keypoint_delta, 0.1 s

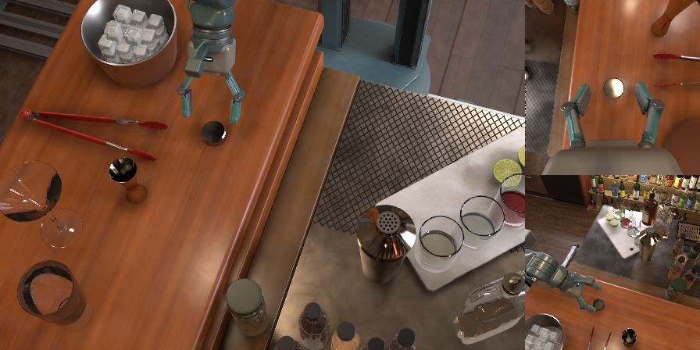R -177 1122 656, -11 82 -56, -98 0 19, 73. Base. Camera 1296, -7 90 43, 100 8 0

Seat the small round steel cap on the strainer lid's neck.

R499513496493500501505500500 B500500500
